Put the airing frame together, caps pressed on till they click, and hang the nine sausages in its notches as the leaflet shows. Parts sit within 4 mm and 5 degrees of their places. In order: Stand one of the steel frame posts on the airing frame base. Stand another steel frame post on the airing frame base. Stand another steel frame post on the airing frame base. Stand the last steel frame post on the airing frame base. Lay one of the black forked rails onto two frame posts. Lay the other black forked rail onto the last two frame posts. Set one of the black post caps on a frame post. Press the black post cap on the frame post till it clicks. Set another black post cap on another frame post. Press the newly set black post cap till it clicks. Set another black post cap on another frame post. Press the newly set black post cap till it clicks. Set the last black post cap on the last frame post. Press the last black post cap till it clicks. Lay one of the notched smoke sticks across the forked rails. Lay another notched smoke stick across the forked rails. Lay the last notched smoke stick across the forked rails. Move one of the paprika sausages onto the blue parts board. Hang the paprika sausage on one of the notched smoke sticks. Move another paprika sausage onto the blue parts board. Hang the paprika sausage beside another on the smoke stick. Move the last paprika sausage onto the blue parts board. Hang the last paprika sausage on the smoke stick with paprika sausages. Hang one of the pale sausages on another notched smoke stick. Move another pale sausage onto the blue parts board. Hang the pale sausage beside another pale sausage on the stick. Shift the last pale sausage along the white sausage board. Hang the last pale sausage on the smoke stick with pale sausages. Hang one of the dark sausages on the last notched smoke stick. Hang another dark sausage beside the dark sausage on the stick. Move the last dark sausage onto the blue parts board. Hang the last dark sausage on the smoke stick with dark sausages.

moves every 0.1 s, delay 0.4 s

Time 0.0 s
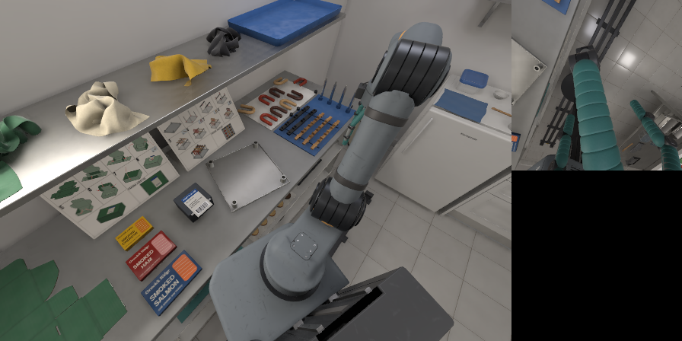C553 R589627385500600501587500549128e560542335

hold
R500502500
R500506500e500506500
R500512500e500513500
R500517500e500518500
R500521500e500520500
R500526500e500521501
R500524500e500521501
R500522500e500521500
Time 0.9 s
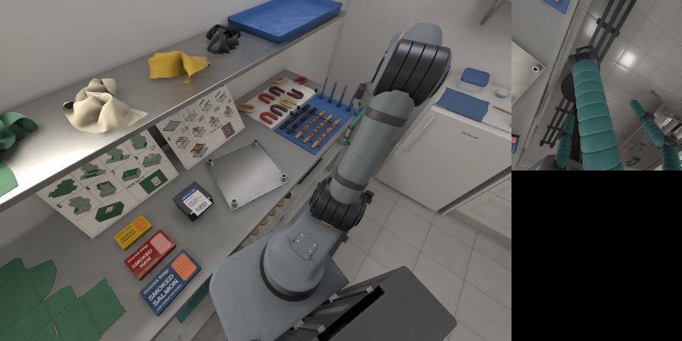C553 R589627385500600500587499549128e560542335

R500521500e500521500
R500520500e500521500
R500520500e500521500
R500521500e500521500
R500520500e500521500
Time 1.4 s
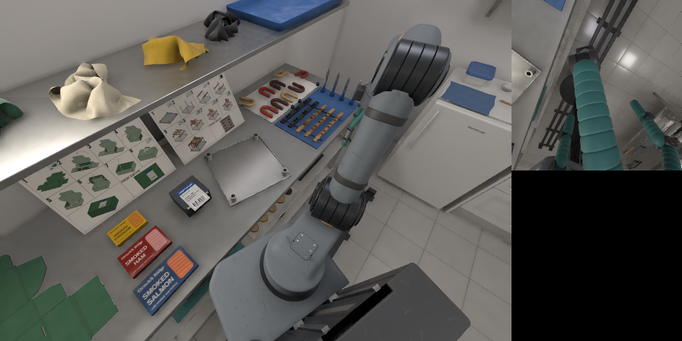C553 R589629385500600500587500549128e560541335

R500520500e500521500
R500521500e500521500
R500521500e500521500
R500521500e500521500
R500521500e500521500
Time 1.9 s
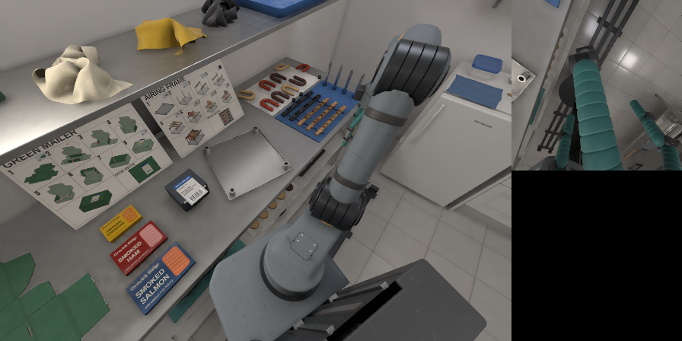C553 R589628385500600500587499549128e560542335

R500520500e500521500
R500516500e500520499
R500511500e500516499
Re500508500
hold
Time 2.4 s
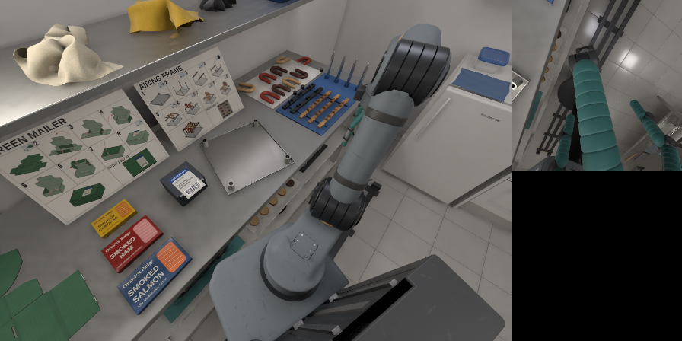C553 R589629385500600500587500549128e560541335

hold
hold
hold
hold
B501496502
B504488507
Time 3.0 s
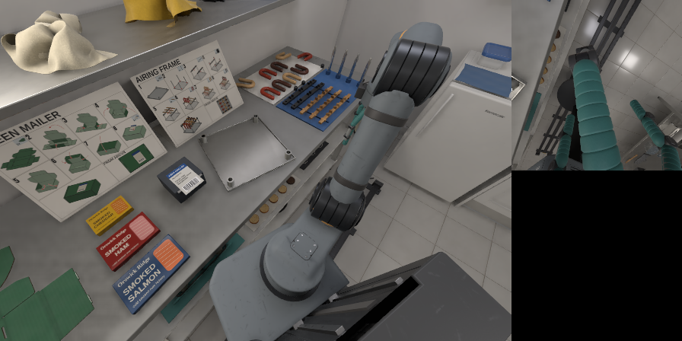C553 R589627385500600500587500549128e560542335

B508477512
B511467518
R501502502 B513459523
B514451527
B515445530
B515441532
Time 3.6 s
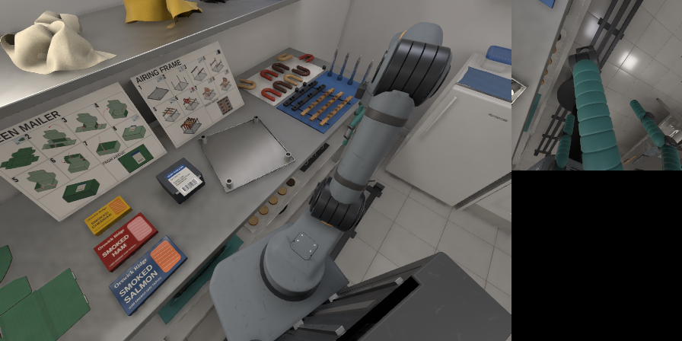C553 R589627385501600501587499549128e560542335

B514438533
B512437534
B510437534
B509440533
B507444530
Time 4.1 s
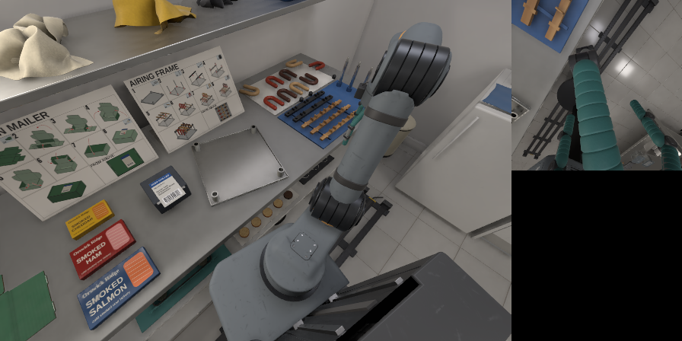C553 R589627385500600500587499549128e562542337

B504451527
B503457524
B502466519
B500475513
B500485508
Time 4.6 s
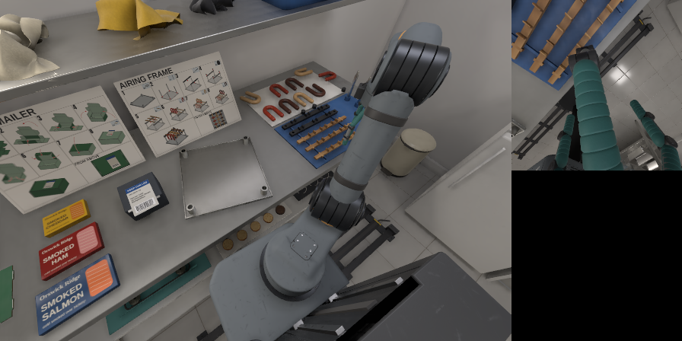C553 R589627385500600500587500549128e559542334

hold
hold
hold
hold
hold
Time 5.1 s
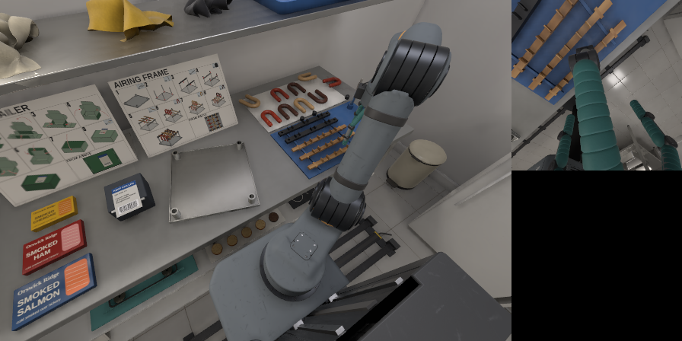C553 R589627385500600500587500549128e559542335

hold
hold
hold
R501500501500500500460
R507500504503501501460
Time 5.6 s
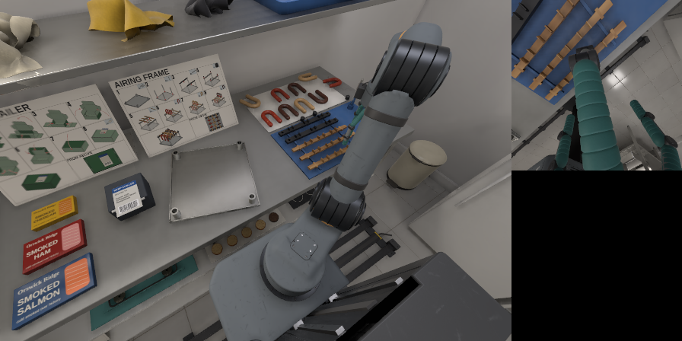C553 R589627385500600500587500549128e560542335

R514500508507502503460
R524500514511504505460
R532500520515505506460
R536499523517505506460
R538498523518506506460
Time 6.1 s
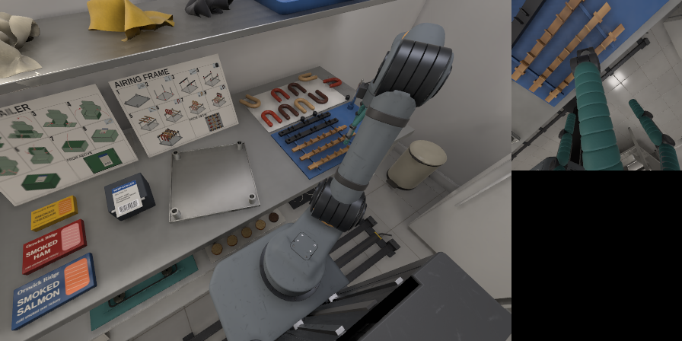C553 R591627386499600504587499548120e561542334

R538497523519506507462
R538496523519506507500
R538495523519506506500
R538494523519506506500
R539493523518506506500
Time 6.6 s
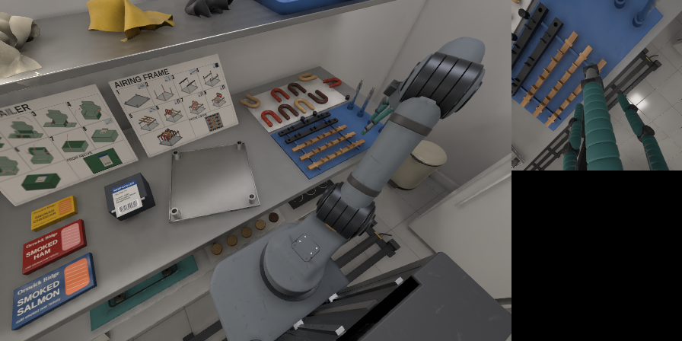C553 R611626399488593535592497539072e578548332

R539494523518506506500
R537499523519506506500
R536504521518506506500
R529508517514505505500
R519508512510504503500
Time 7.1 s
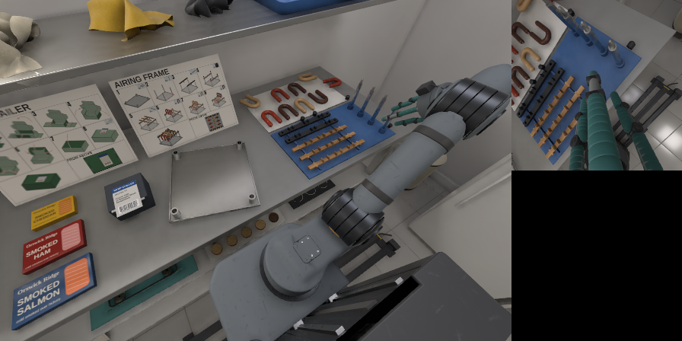C553 R632623411483575564596498528052e596560330

R510505506
hold
hold
hold
R498504506
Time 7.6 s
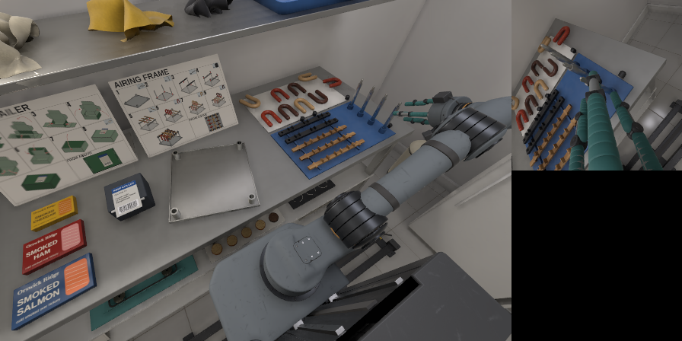C553 R644627419483558580598500521052e607574330

R497509512
R495514517
R494516520
R495514518
R497510513
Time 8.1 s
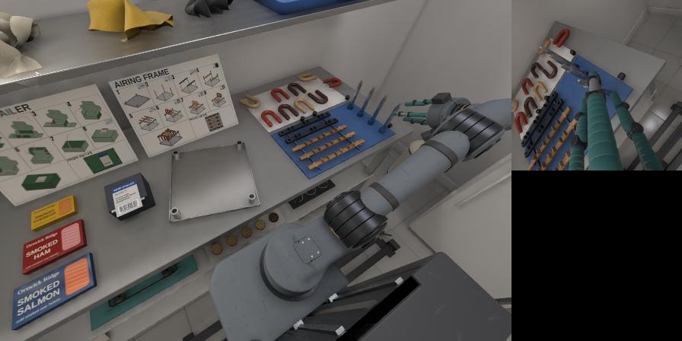C553 R644629421483558580598500521052e607575332

R499504506
hold
R500500500
hold
hold
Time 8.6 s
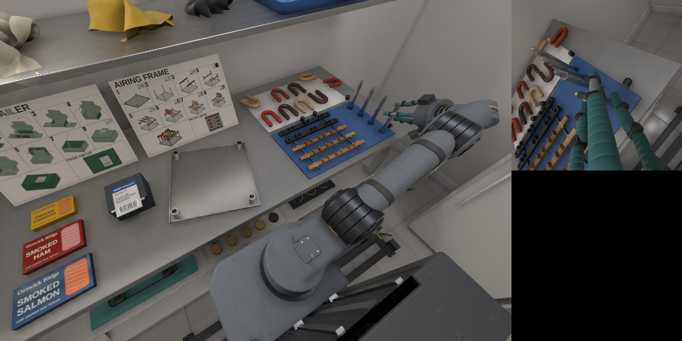C553 R642635429483558580598500521052e607580337

hold
R500499499501500500463
hold
hold
hold
hold
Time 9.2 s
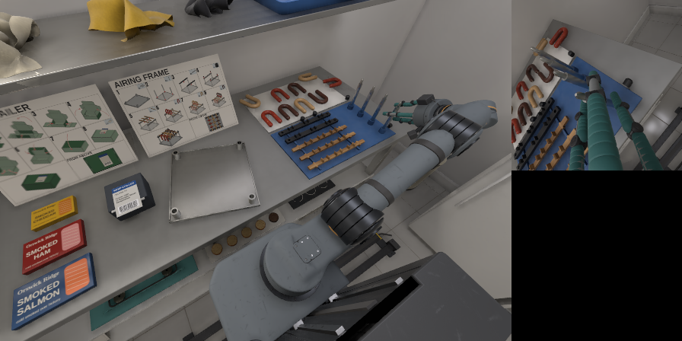C553 R642635429483558580598500521052e607580337

hold
hold
hold
R500495501
R499489500
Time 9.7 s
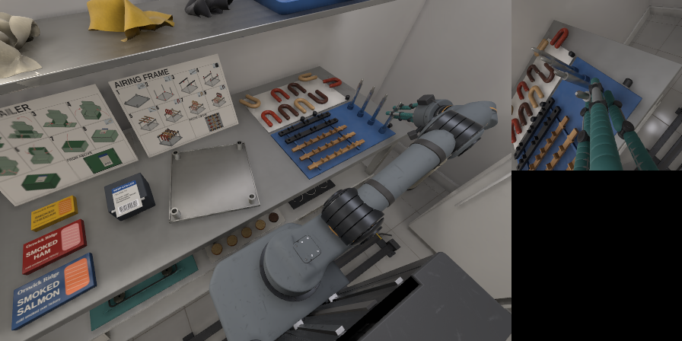C553 R642635429483557580598500521025e607580337

R496481500499499500500
R491475500500498500500
R482473500500496501500
R476476500500495500500
R476483500500495500500
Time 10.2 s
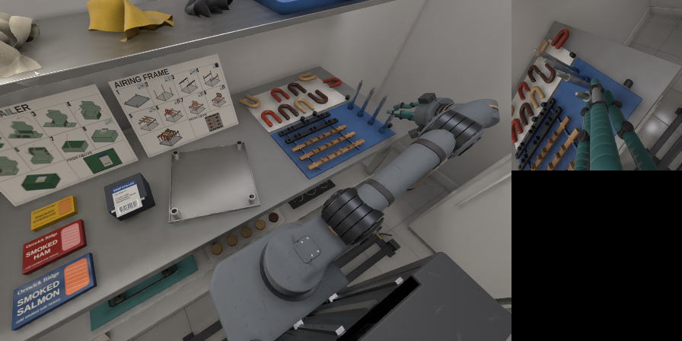C553 R642633429483557580598500521024e606579337

R481490500500495500500
R490496500
hold
hold
hold
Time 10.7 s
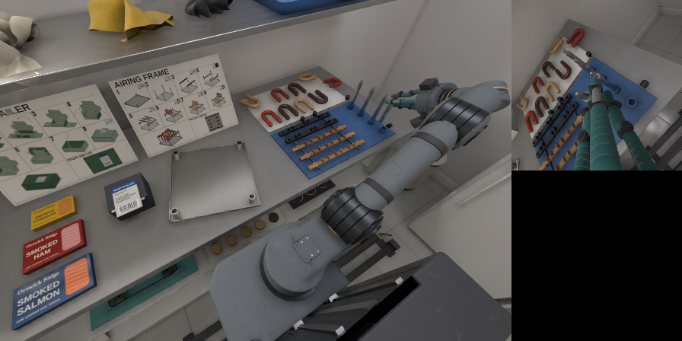C553 R631620429478557579596500528024e601569336

B500501500
B500508500
B500521500
B500535500
B500546500
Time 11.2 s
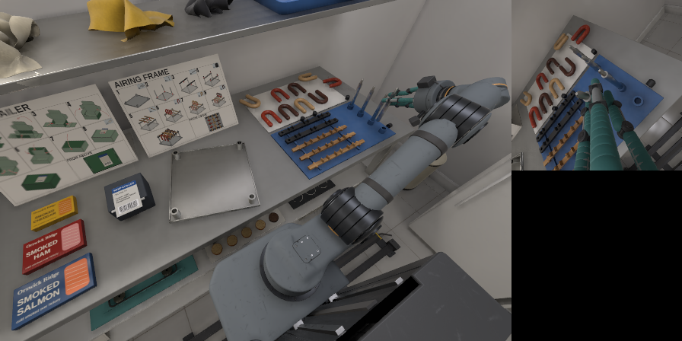C553 R630619429476557578596500530024e600569337

B500554500
B500558500
B500557500
B500552500
B500544500
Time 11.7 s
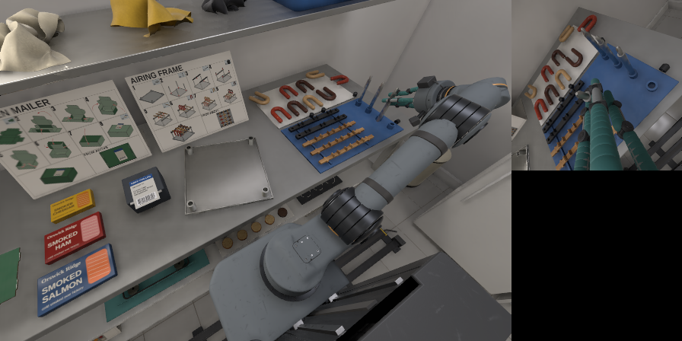C553 R630619429476557578596500530024e600569337

B500533500
B500519500
hold
hold
hold
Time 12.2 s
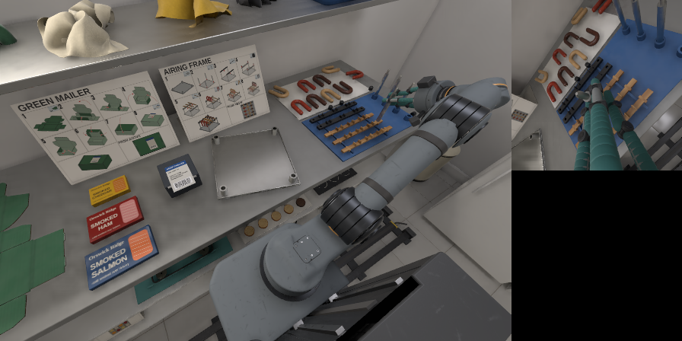C553 R630619429476557578596499529024e602569338

hold
R499498499
hold
hold
R497500501500499500500
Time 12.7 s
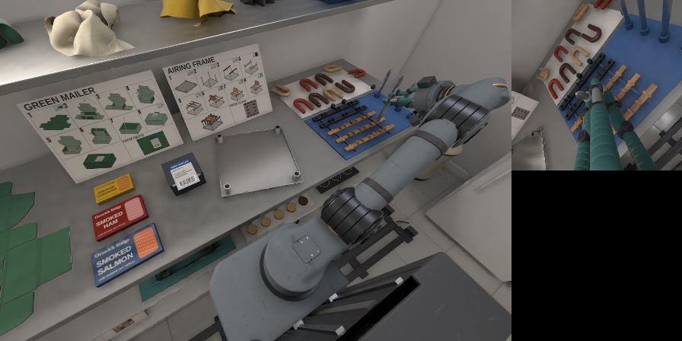C553 R630619429476557578595500530024e600569337

R480500510500496500500
R444501527500489500500
R398503543499479500500
R355504547499471499500
R321505536499465499500
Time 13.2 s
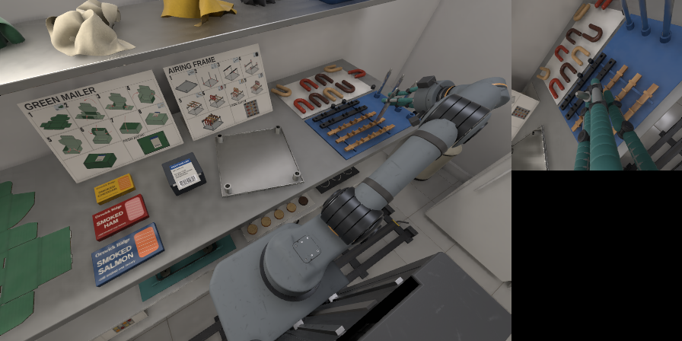C553 R629619429475557578595500531024e600569337

R303504512500461500500
R298504484500458501500e420490531
R310503457500459501500
R334502437500462501500
R371503431499468501500
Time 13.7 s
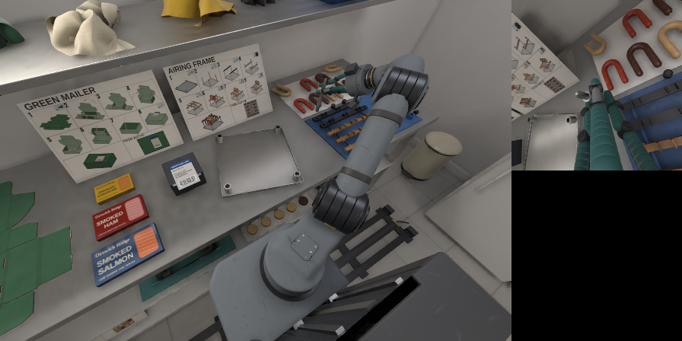C553 R544622449437558551562499578024e567562360

R410502439499476501500
R448500459500485501500
R480499481500493501500
R498499496
hold
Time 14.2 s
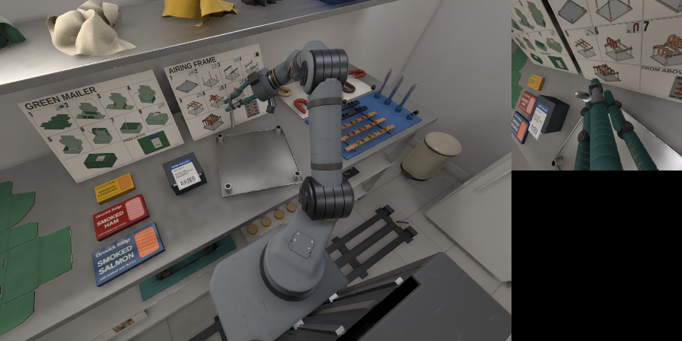C553 R462624419419558503503500600024e531557364

R502500502499500500500
hold
R501503501500500500500
R501506501
R501509501
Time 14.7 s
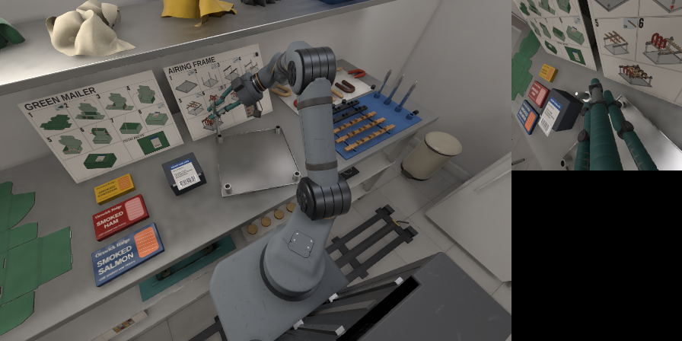C553 R456624414418557497497500600024e527557364

R501512501
R501516501
R501519500
R501518500
R501514500
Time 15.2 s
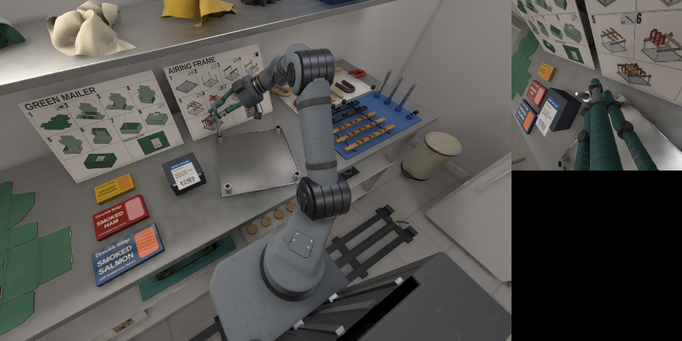C553 R456627415418557497497500600024e527558365

R501508500
hold
hold
R501504501500500499528
hold
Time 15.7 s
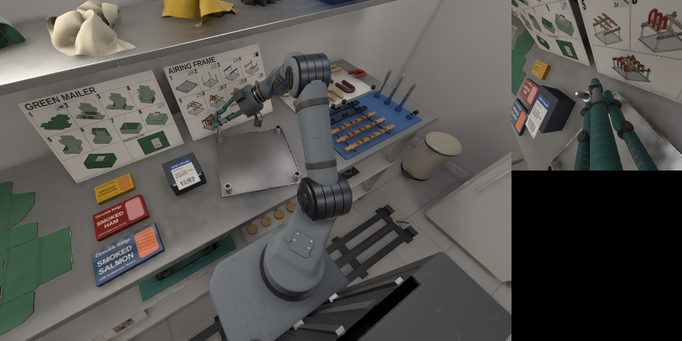C553 R456635415418557497497500600024e527562368

hold
hold
hold
hold
hold
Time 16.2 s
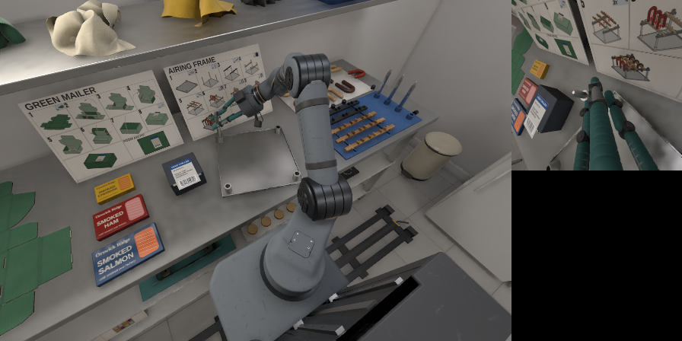C553 R457636415418557497497500600032e527562368

R507495500
R516488501
R529484502500502500500
R538483503500504500500
R546488504500508500500
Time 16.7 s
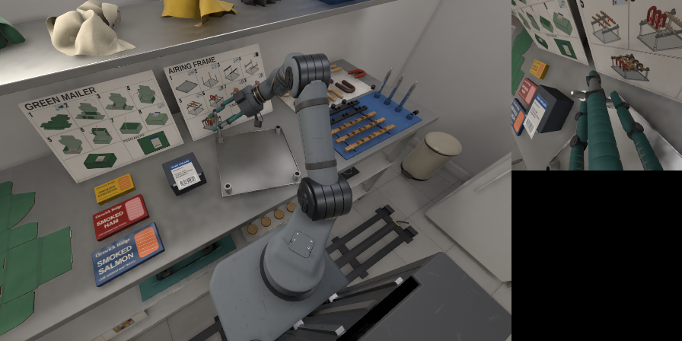C553 R458635415418557497497500600052e528562368

R552495507500513500500
R555499508500515500500
R556500508499516500500
R555500508499516500500
R555500508500516500500
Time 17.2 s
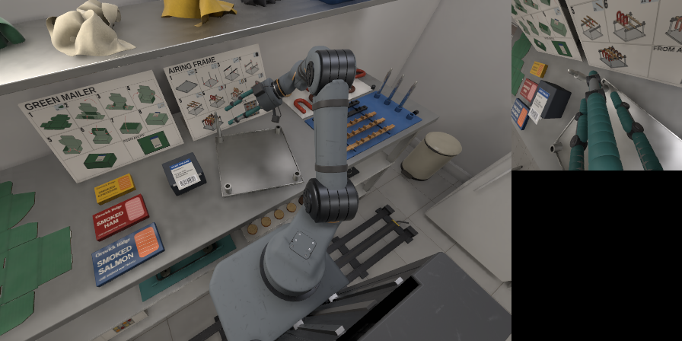C553 R480629417419557509510500599052e541556360

R555499508500516500500
R556500508500516500500
R555500508500516499500
R555499508500516499500
R556500508500516500500
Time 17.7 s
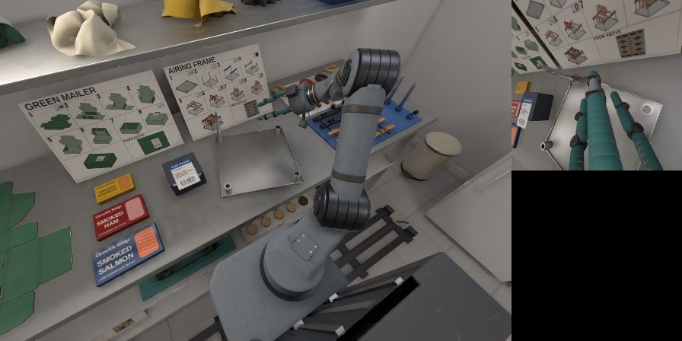C553 R511628422425557533541500591052e557552350

R556500508500516500500
R556500508500516499500
R556499508500516500500
R556499507500516500500
R557500507500517500500
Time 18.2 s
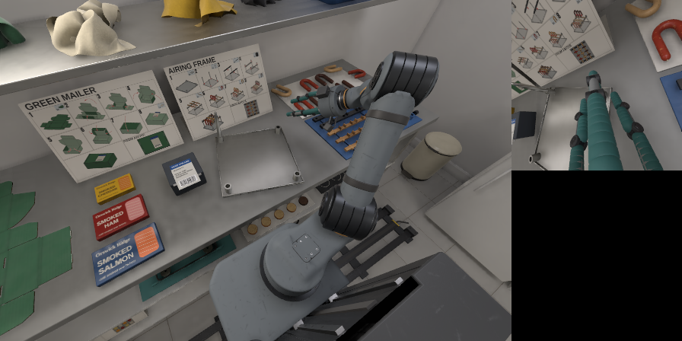C553 R542628426439557554566500575052e568551343

R557500508500517499500
R556499508500517499500
R556499508500516499500
R557500507500516500500
R557500507500517500500
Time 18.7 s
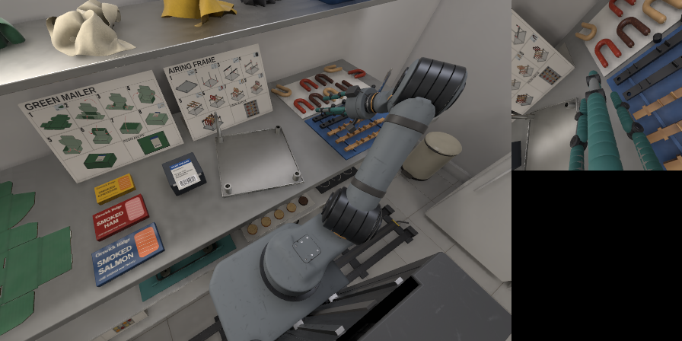C553 R571628429456557569585501553052e576551339

R557499507500517499500
R556499508500517499500
R556499508500517499500
R556499508500517499500
R556499507501517499500
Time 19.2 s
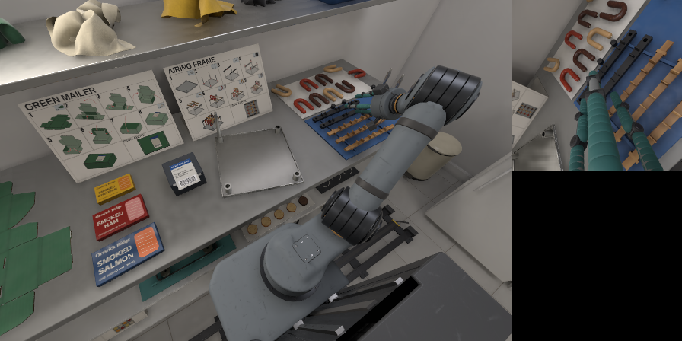C553 R606628433481558580597501522052e585555337

R549499506501515499500
R540499506500512500500
R525499504500508499500
hold
R500499502
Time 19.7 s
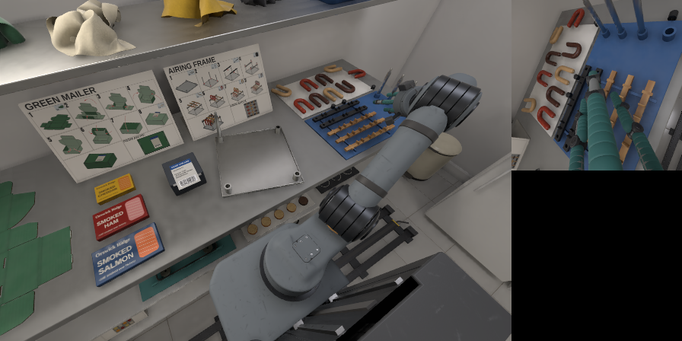C553 R634627436504558582600500495052e590561339

hold
hold
B500494500
B500481500
B500467500
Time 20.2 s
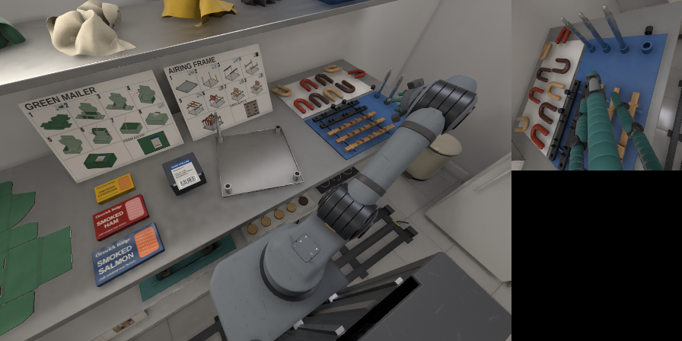C553 R643627438512558581599500485052e592564341

R503504502500500501500 B500454500
B500447500
B500446500
B500451500
B500460500
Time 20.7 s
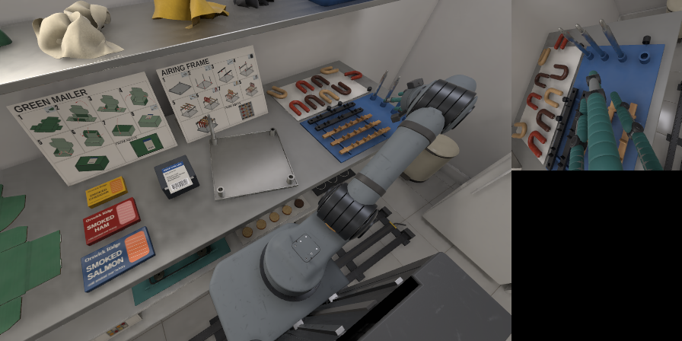C553 R643627438513557581599499485052e590564340

B500473499
B500488499
hold
hold
hold
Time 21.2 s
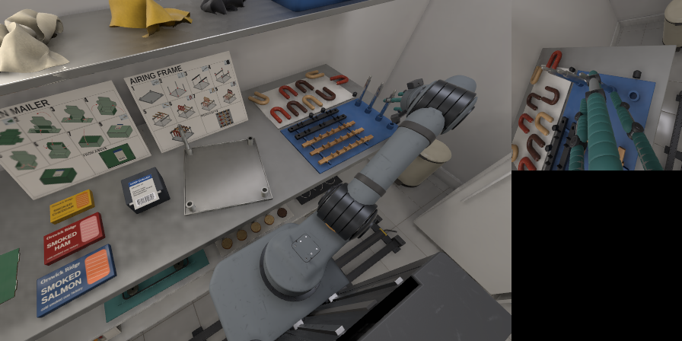C553 R642628438512558581599500485052e592564341

hold
hold
hold
hold
hold
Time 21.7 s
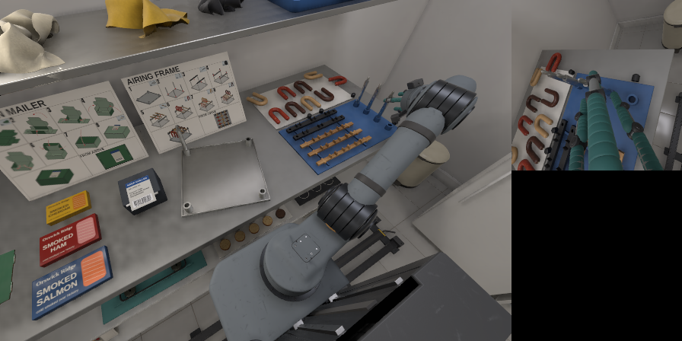C553 R643627438512557581599500485052e592564341

R500504505
R500508510
R501512517
R502515520
R501513518
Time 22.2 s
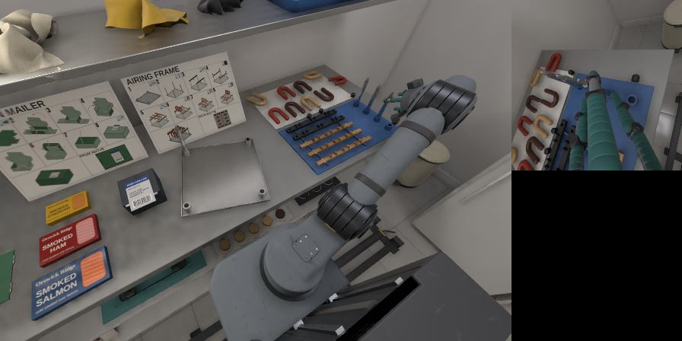C553 R643628439512557581599500485052e592565342

R500509513
R500504507
hold
R501500500
hold
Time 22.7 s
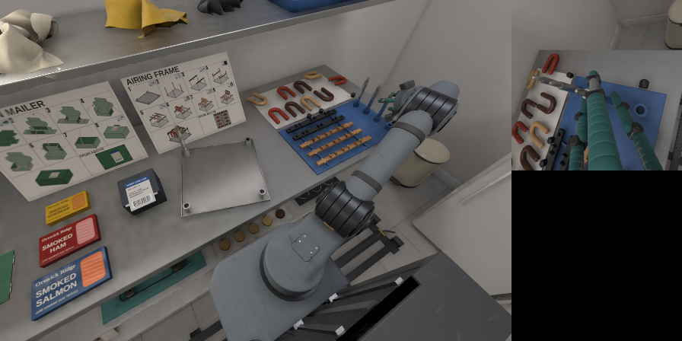C553 R643634447512558581599500486052e594573349

R500500500500500500463
R500500500
R500500500500501499500
hold
R499500500500499500500
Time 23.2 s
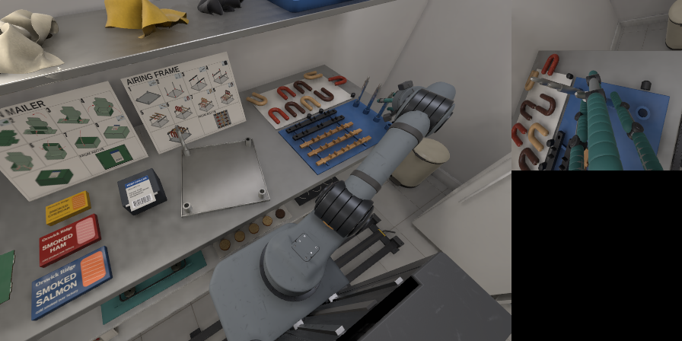C553 R643635448512557581599500485052e594574349

R500500500
hold
R500500500500501500500
R500499500
R500493500500500500500
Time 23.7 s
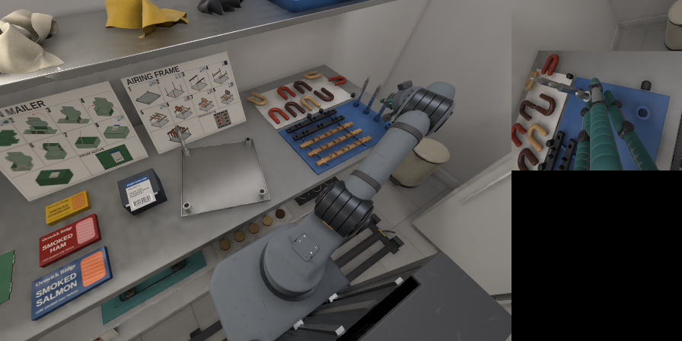C553 R643635448512557581599500485025e594574349

R499485500500499500500
R494478499500498500500
R487475498500496500500
R470482495500492501500
R455490491500488501500
